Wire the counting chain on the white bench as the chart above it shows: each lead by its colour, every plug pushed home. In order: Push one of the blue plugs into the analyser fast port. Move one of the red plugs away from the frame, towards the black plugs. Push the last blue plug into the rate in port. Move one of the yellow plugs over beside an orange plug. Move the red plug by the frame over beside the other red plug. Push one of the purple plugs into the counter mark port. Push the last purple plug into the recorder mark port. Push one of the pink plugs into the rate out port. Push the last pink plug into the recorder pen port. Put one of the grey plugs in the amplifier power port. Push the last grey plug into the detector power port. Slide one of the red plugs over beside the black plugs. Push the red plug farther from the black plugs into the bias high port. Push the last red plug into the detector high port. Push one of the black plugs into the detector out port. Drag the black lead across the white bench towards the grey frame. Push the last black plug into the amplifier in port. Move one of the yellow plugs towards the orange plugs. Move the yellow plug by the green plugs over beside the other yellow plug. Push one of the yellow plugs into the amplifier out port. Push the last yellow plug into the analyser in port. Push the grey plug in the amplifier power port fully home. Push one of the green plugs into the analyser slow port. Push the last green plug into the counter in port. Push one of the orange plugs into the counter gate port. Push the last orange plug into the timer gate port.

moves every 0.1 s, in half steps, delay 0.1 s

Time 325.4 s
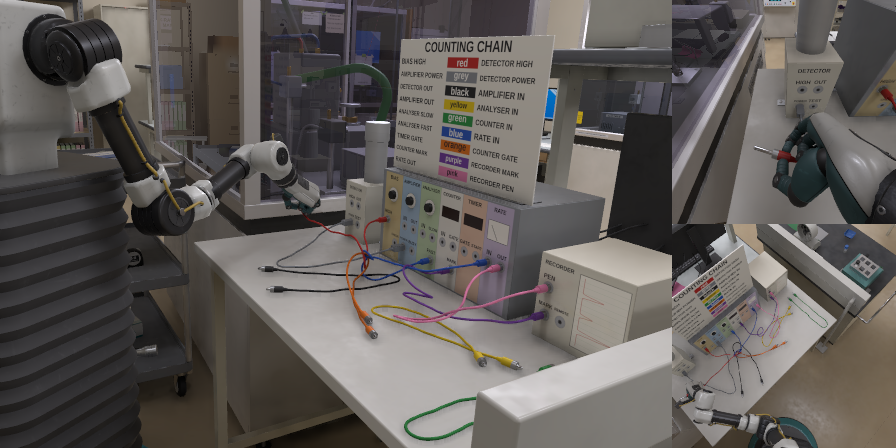C515 R481593626483583553598513513002t518534606i518558608m507545563r490543556l478542551e415573536

R521478494502560520500t501509496i502490495
R523476493501560518500t501511495i502489494
R524474495501560518500t501512494i502488493
R528478496501560516500t502513493i503487492
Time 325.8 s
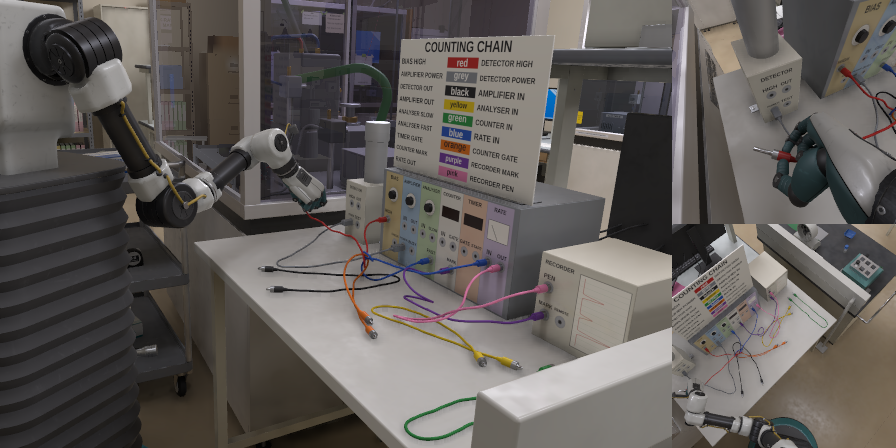C515 R486589625495580560592527472002t517534606i518557608m507545563r490543556l478542551e414570544

R530482497502560514500
R531492499506560513500
R532502503507560510500t502513494
R532510503509556508500t501509496i502491495
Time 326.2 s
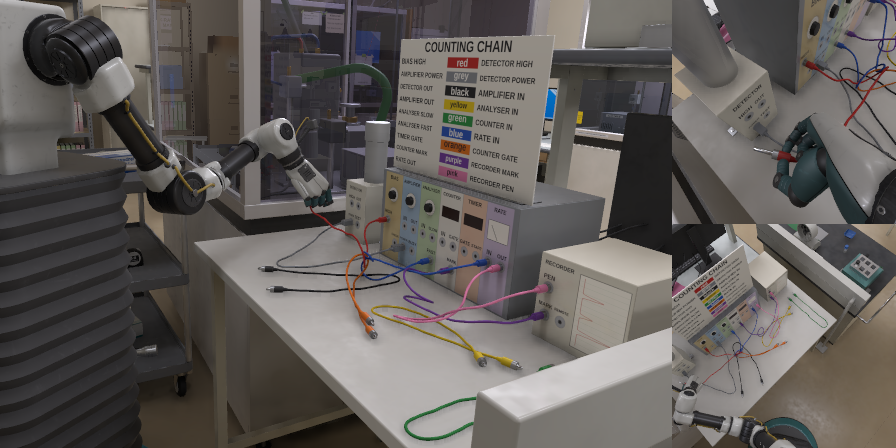C515 R494587624512578561570537439001t517534606i518557608m507545563r490543556l478542551e417566553

R526510503506548505500t501508497i501492496
R516508499505534503500t501507497i501493496
R508504500502522501500
R504500499502512499500t501506498i501493497
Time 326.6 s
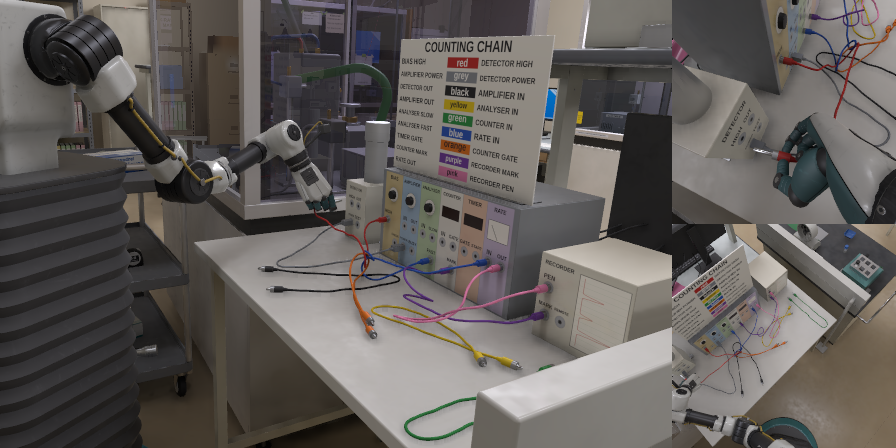C515 R499590625527577558547542423002t517534606i518557608m507545563r490543556l478542551e420561560

hold
Rt501506497
hold
hold
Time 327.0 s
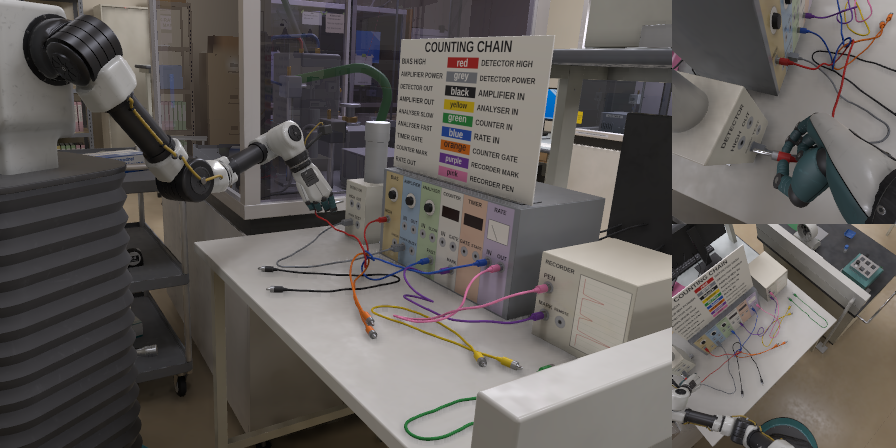C515 R500590625529576557545542421002t517534606i518557609m507545563r490543556l478542551e420560561

hold
hold
hold
R507500504496506507500
R517502510493510512500
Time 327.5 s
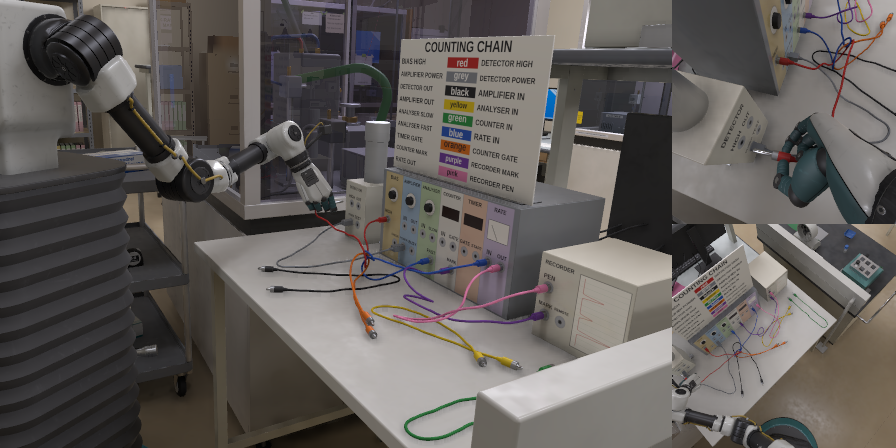C515 R500590625529577557545542421002t517534606i518557609m507545563r490543556l478542551e420560561

R522500510t502507497i502492496
R517498508497504503500i501493496
R510496505500502500500
R506494505
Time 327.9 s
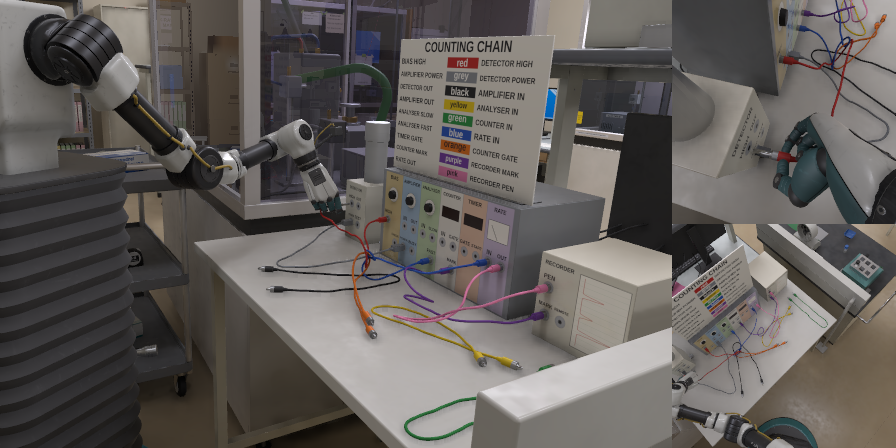C515 R504591627527580553538542418002t517534606i518557609m507545563r490543556l478542551e424555566

R503496503
R503494503
R503496503
R503496503
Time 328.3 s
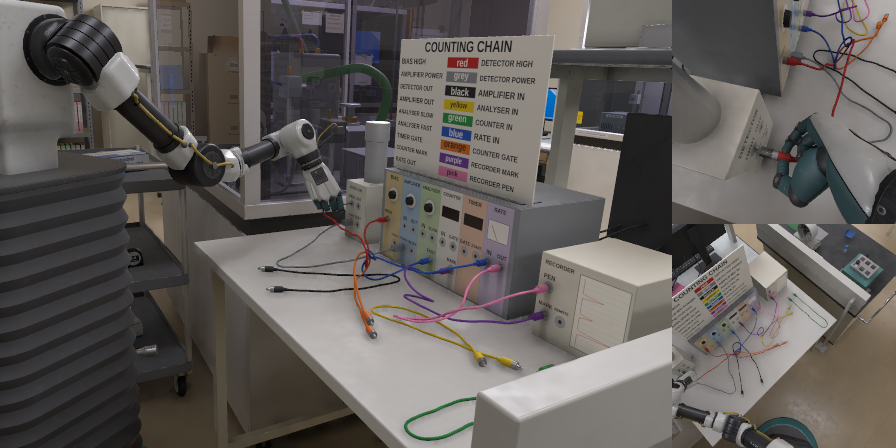C515 R506591628528580554538542418002t517534606i518557609m507545563r490543556l478542551e425553567

R503494503
R503494503
hold
hold
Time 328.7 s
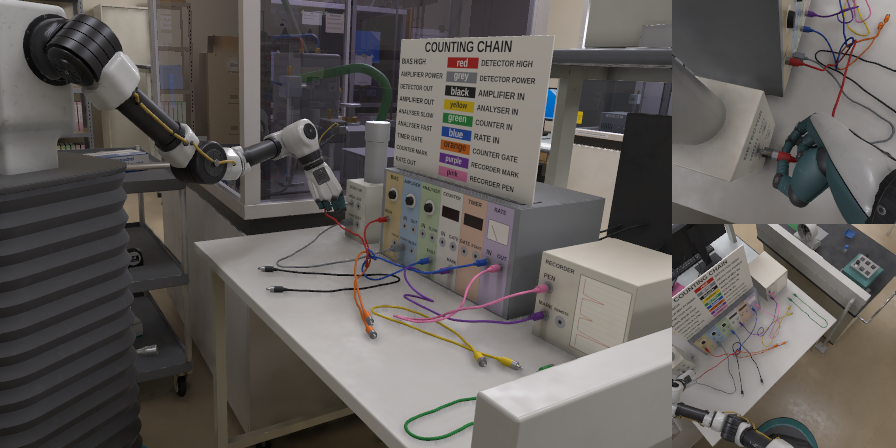C515 R507591628528580554538542418002t517534606i518557609m507545563r490543556l478542551e426552568

hold
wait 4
R501496502t501510496i502491495
R504496505t501511495i502489494
R506494505
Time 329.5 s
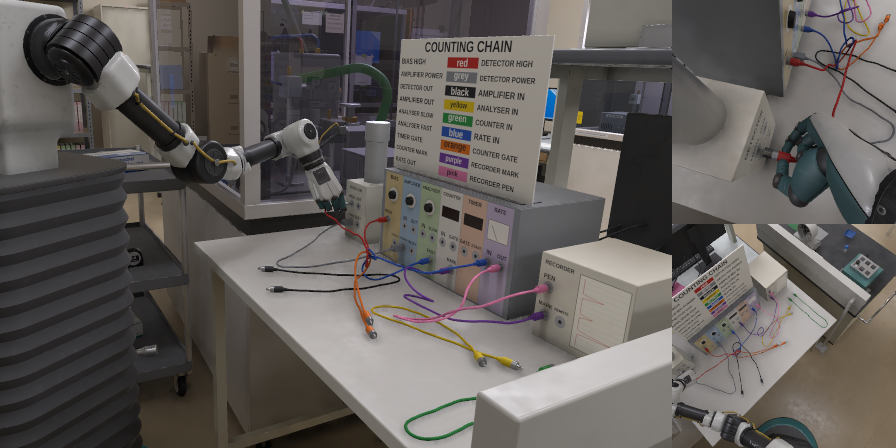C515 R507591629528580554538542418002t517534606i518557609m507545563r490543556l478542551e426551568

R506494505t502512494i503488493
R508494506t503514493i503486492
R509494508t503516492i502484490
R509492510t503518490i498482488
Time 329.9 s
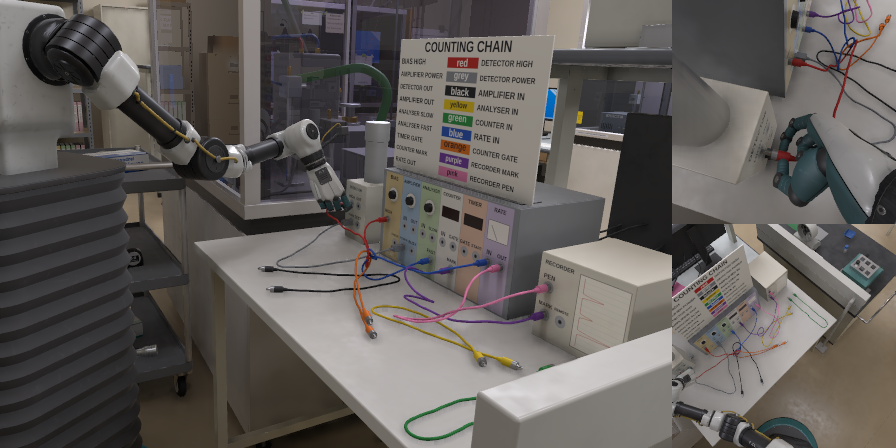C515 R508591629528580553538542417001t517535606i524558609m507545563r490543556l478542551e427550569

R509496508t504519488i503480486
R508494506t505521487i505479485
R509492508
R511494509
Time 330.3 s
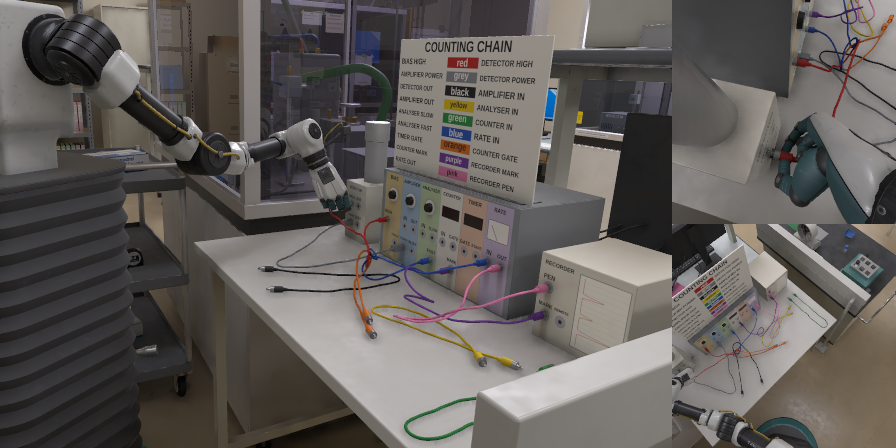C515 R510591630528580553538542418001t515535606i518557609m507545563r490543556l478542551e428547571

R514494511
R515494510
R516492512
hold
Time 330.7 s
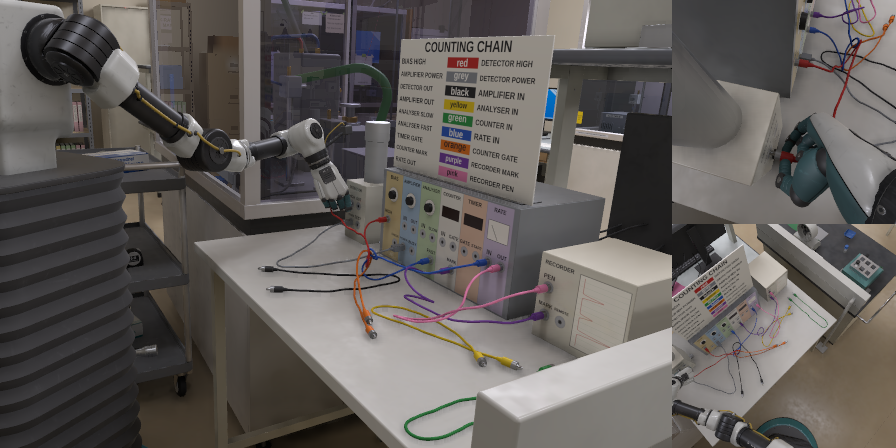C515 R511591631528580554538542418001t514536606i518558609m507545563r490543556l478542551e429545572

R506494507
hold
hold
R504492505
R504492507
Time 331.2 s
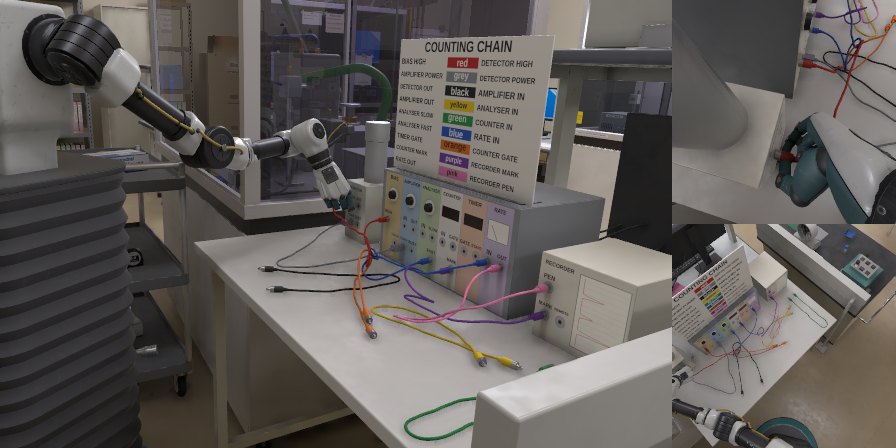C515 R512591632528580553538542418001t514536606i518558609m507545563r490543556l478542551e430544573

R505492509
R505492509
hold
hold
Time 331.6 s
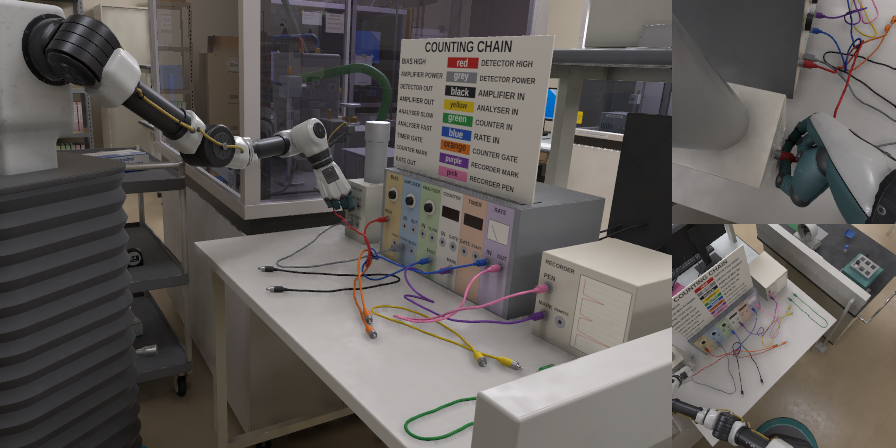C515 R512591632528580553538542417000t514536605i518558609m507545563r490543556l478542551e430543573

R499494502500500500500
R496496499i505479485
Rt504514492i503485490m500500503r500499502l500499501
R496496499t503503498i501498496m500499506r500498507l501499503
